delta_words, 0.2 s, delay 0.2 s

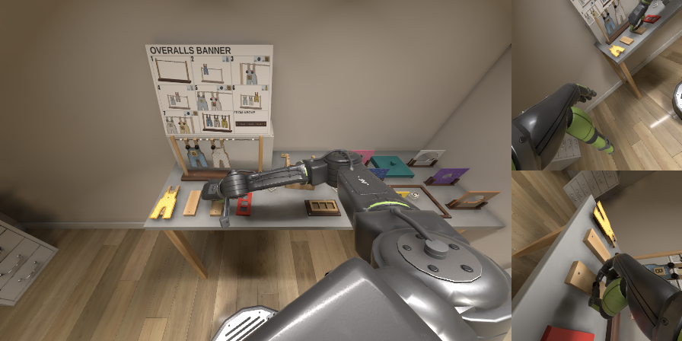R -146 546 402, 7 90 42, -99 0 17, 4, tips 17 33 106, 18 59 108, 6 45 63, -10 42 56, -22 42 51. L -570 323 -54, 1 100 1, -11 1 -99, 96, tips 15 12 123, 21 -106 124, 4 -106 125, -13 -107 122, -28 -104 102. Base. Head -30 44. Camera 562, 0 69 72, 100 0 0

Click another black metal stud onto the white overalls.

R right 0 open 2t500498500i500502500m500500500r500500500l500500500 L right 0 tipaway 0 B500500500
